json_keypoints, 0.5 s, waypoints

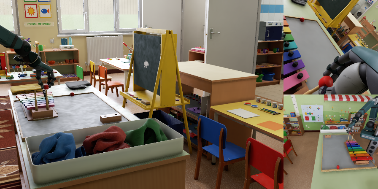R 256 462 183, -2 4 -100, 44 90 3, 19, tips 15 30 124, 24 64 125, 5 63 125. Base. Camera 1122 -930 534, -24 94 -25, 97 25 0
{"arm": {"points": [259.3, 457.2, 303.2, 247.9, 444.9, 182.8, 265.0, 479.6, 183.9], "thumb": [15.3, 29.6, 123.9], "index": [23.8, 63.6, 125.2], "middle": [5.5, 63.1, 124.5]}, "base": [0.0, 0.0, 0.000]}

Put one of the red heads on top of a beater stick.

{"arm": {"points": [259.4, 457.5, 297.8, 250.8, 451.6, 177.7, 261.4, 472.9, 178.2], "thumb": [17.2, 45.2, 119.0], "index": [22.8, 54.5, 123.1], "middle": [5.5, 56.2, 121.9]}, "base": [-0.1, -0.1, 0.000]}
